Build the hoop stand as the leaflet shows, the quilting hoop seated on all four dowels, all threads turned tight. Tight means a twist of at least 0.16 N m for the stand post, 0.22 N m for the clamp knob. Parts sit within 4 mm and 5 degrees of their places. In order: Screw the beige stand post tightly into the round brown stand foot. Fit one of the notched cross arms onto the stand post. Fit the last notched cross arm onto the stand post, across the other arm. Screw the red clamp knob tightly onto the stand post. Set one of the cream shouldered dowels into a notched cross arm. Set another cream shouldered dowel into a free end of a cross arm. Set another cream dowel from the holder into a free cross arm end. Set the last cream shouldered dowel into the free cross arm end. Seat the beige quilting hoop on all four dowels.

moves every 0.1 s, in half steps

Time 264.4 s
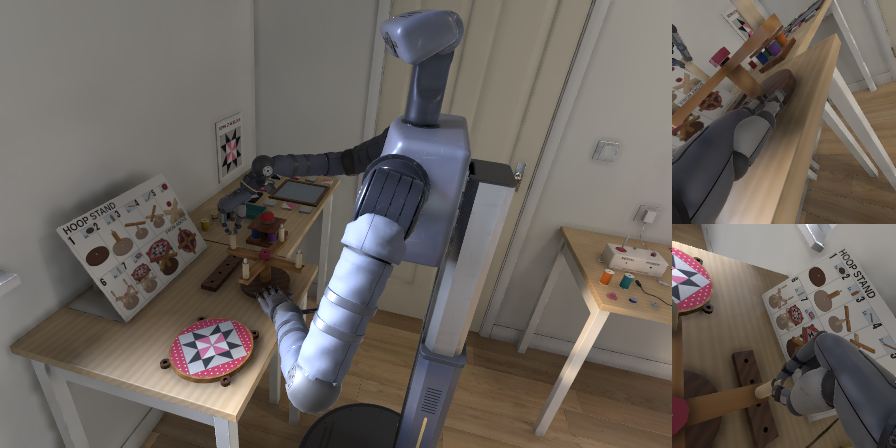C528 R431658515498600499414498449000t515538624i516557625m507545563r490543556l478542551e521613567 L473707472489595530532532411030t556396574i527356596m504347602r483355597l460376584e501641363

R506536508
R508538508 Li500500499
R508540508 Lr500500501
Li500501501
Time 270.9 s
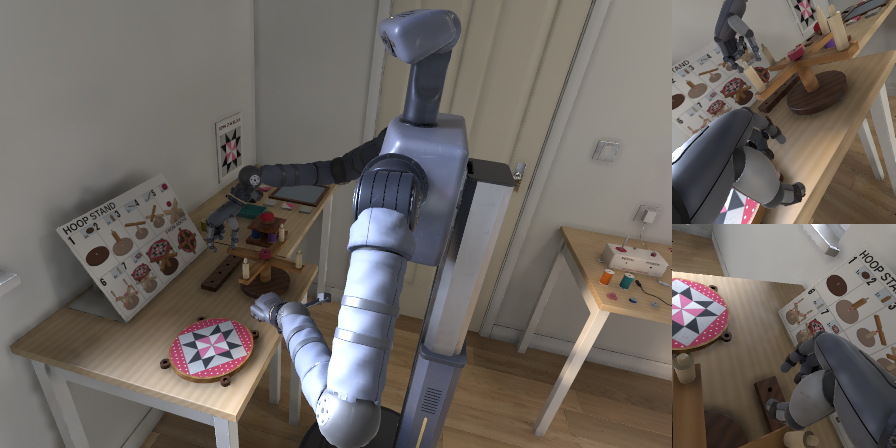C528 R427664495509598484414500449024t515520624i515574625m506544575r490540566l478539559e513618558 L471687449492593536563533430034t515487625i515420625m506457575r490460566l478461560e515631342

R482548409480500489500 L481498462513466490500t500492500i500505500
R485548411480500489500 L481496462513468490500t500499500i500504500
R483548411480500489500 L481496462513468490500t500498500
R481548410480500489500 L481498460512468488500t500495499i500508499m500500499r500500499l501500499
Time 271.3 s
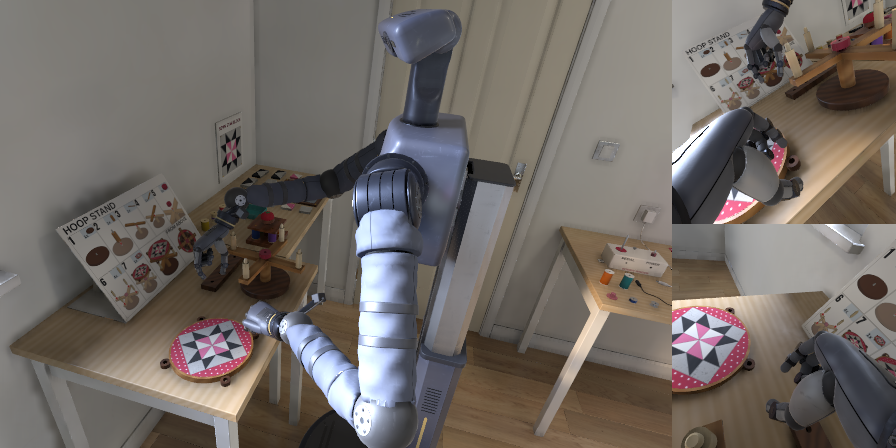C528 R424674476518594470414500449024t515520624i515574625m506544575r490540566l478539559e506624543 L467686441490590542581533450026t515482625i515425625m506457575r490460566l478461560e528631341

R481548410478502490500 L481498460512466488500t500498500i500501500r500499500l501500500
R484544418480502489500 L481496462513466490500r500499500
R487538429483500492500 L483496461513468490500r500500501e551502513
R492526451489500494500 L483498461513468490500m500500501e545502513
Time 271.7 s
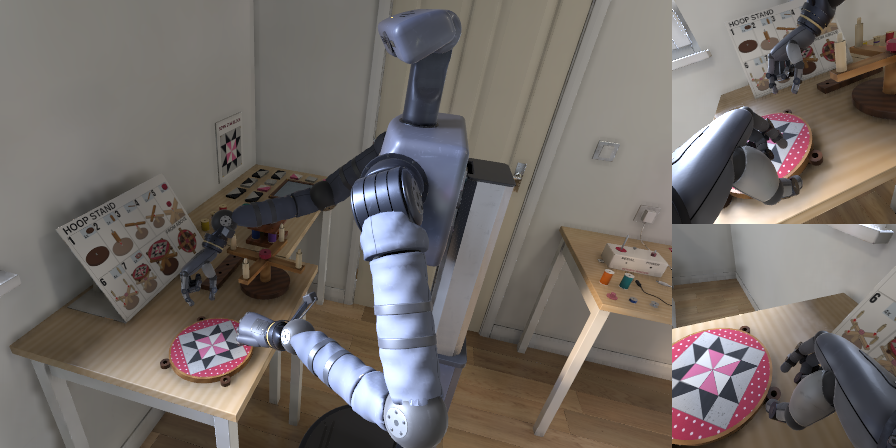C528 R421682459525587458414500449024t515520624i515574625m506544575r490540566l478539559e501628527 L463685433486587548592529474024t515481625i515426625m506457574r490460566l479461560e540631343

R498512479 L481498462512466488500
L481498462512466488500
L481496462513468490500r500500499
R501500502 L483496461513468490500
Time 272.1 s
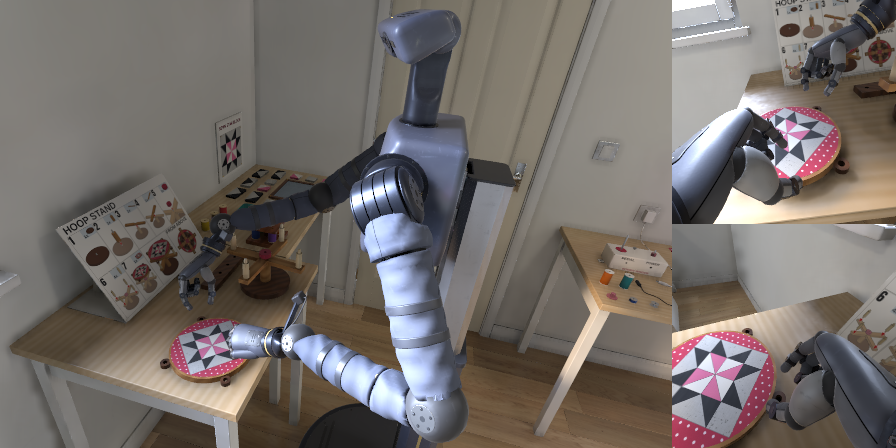C528 R421683457525587457414500449024t515520624i515574625m506544575r490540566l478539559e500628524 L459685425481583553598522500024t515481625i515426625m506457575r490460566l479461560e549632347

L483498461512468488500
L483498461512466488500
L481498462512466488500
L481496462510468489500
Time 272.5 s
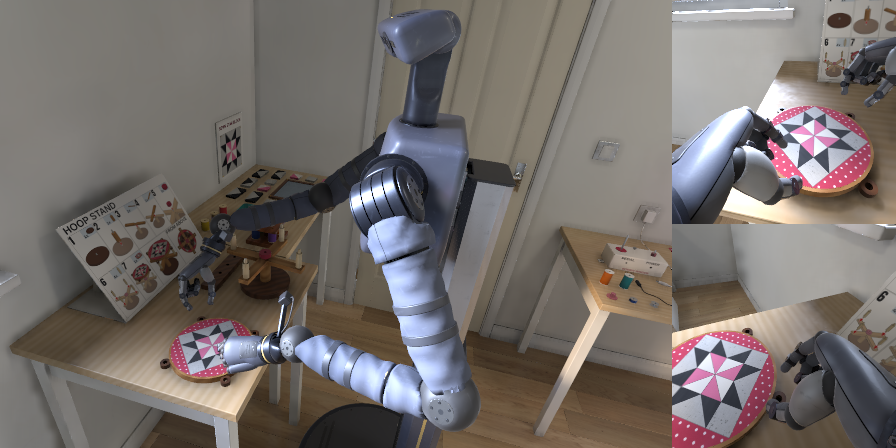C528 R421683457525587457414500449024t515520624i515574625m506544575r490540566l478539559e500628524 L454684417475580555596512526024t515481625i515426625m506457575r490460566l479461560e556634353

L482496464511468491500
L482496464513466490500
L483498461512468488500
L485498471509476492500
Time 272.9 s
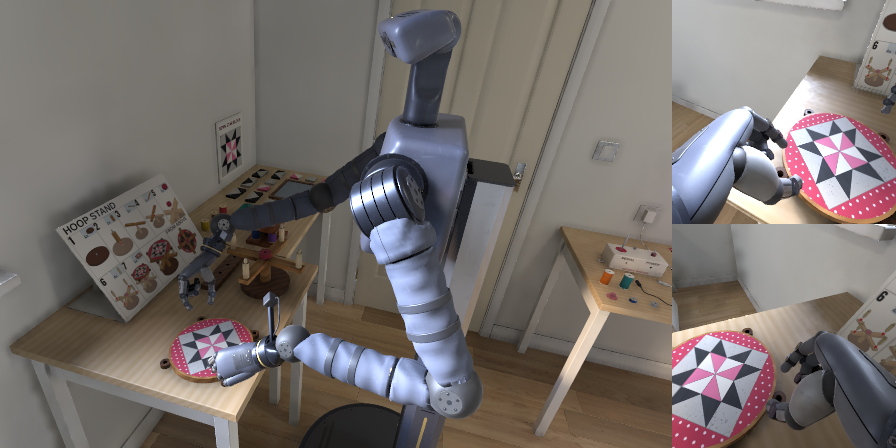C528 R421683457525587457414500449024t515520624i515574625m506544575r490540566l478539559e500628524 L451683410469577556589502546024t515481625i515426625m506457575r490460566l479461560e560636360

L492498486
L498500496502496499500
hold
hold
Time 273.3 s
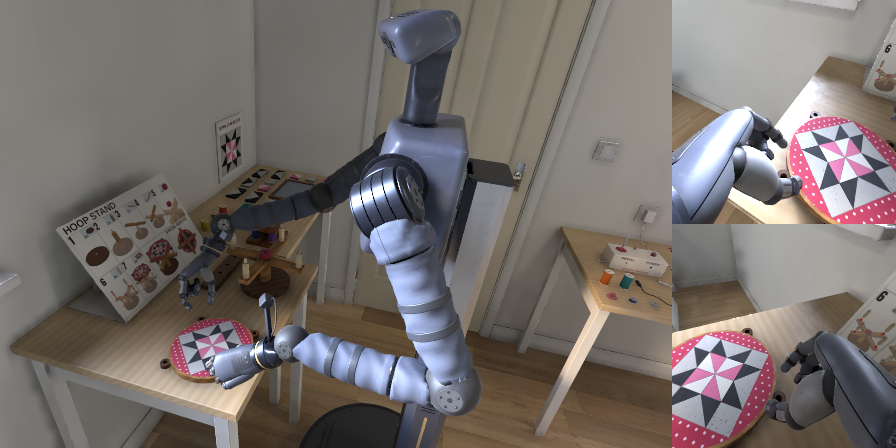C528 R421683457525587457414500449024t515520624i515574625m506544575r490540566l478539559e500628524 L450683408467576556586500551024t515481625i515426625m506457575r490460566l479461560e561637362

hold
hold
R500498500
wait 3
R502522499t500503500i500499500 L501520502t500496499i500503499m500500499l500500499
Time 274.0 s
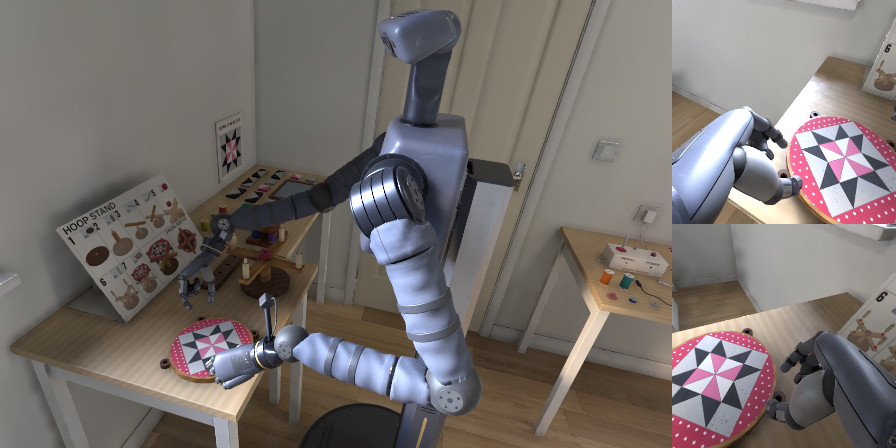C528 R421683457525587457414500449024t515520624i515574625m506544575r490540566l478539559e500628524 L450683408467576556586500550024t515481625i515426625m506457575r490460566l479461560e561637362

R501542497t500507499i500495499m500500498r500500499l500500499 L499542503t500491499i500508499m500500498r500500498l500499498
R501552497t500502500i500499500m500500499r500501500l501500500 L499552503t500497500i500502500m500499500r499500500l500499500e496510515
R500550500t500505500i500496500m500500499r500500499l501500499 L500550500t500495499i500505499m500500499r500500499l500500499e496508515
R500542500t500497501i500501501m500500501r500500501l500500501 L500540500t500504500i500497500m500500501r500500501l500500501e497508512
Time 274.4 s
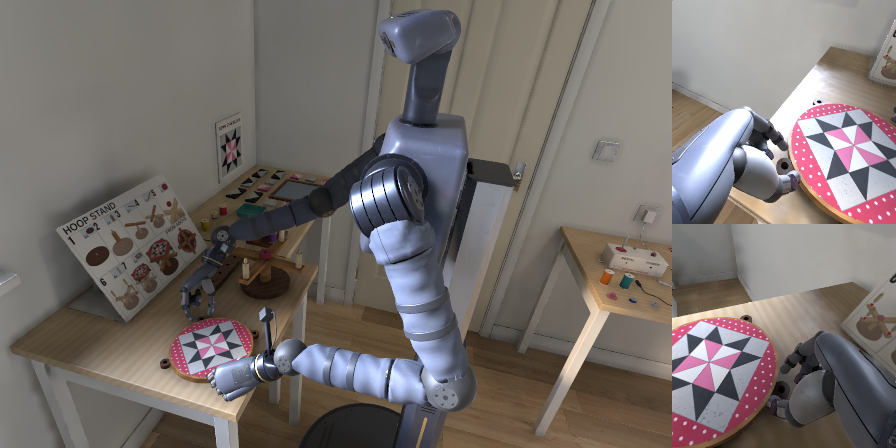C528 R421694457526587457414500449017t515525624i515570625m506544573r490540565l479539559e500630519 L450694408468576556586500550015t515474624i516431624m506457573r490460565l479461559e560639365

R500530500 L501530502m500500501e496506511
R500516500 L503516501e498504505
Le499500503
hold
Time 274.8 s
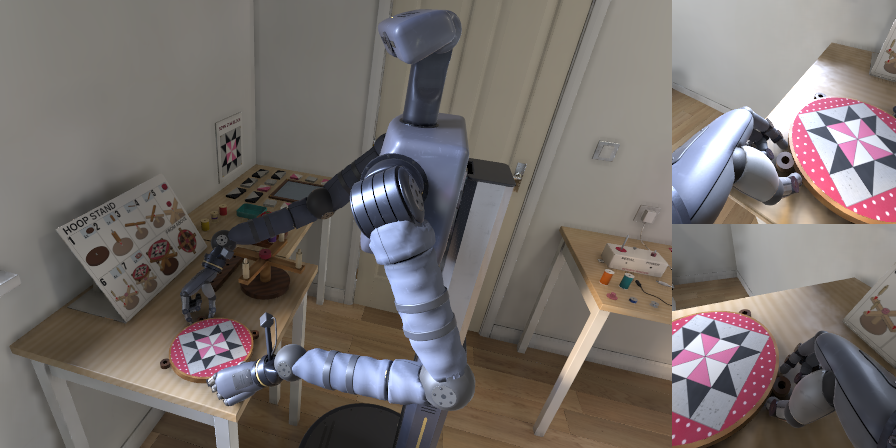C528 R421697457525587457414500449021t516522625i515572625m506544574r490540566l478539560e499630516 L450697408468576556586500550021t515478624i516428625m506457574r490460566l479461560e560640366

Rt499505500i499496500 Lt499496500i499502500
Rt499506500i499495500 Li499503500
Ri500495500
Rt499506500i500494500 Lt500496500i500504500
